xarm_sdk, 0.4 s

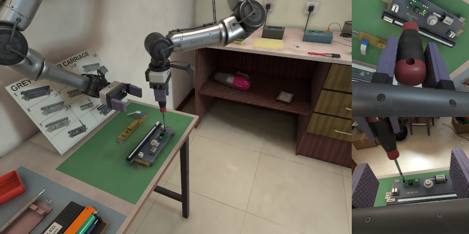R 166 -210 190, 85 51 -9, 51 -86 0, 94. L 232 -117 206, 1 -1 -100, 72 -70 1, 32. Base. Camera 847 -447 621, -68 42 -60, 55 83 -4
right.set_servo_cartesian([165.8, -210.4, 189.7, 177.8, -84.8, 33.2])
right.set_gripper_position(846)
left.set_servo_cartesian([232.4, -117.4, 205.7, 179.6, 0.0, 45.8])
left.set_gripper_position(293)
base.move(0.0, 0.0, 0.0)

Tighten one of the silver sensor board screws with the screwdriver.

right.set_servo_cartesian([165.1, -210.8, 189.8, 177.8, -84.9, 33.1])
left.set_servo_cartesian([231.7, -117.1, 202.7, 179.7, -0.2, 10.8])
left.set_gripper_position(1)
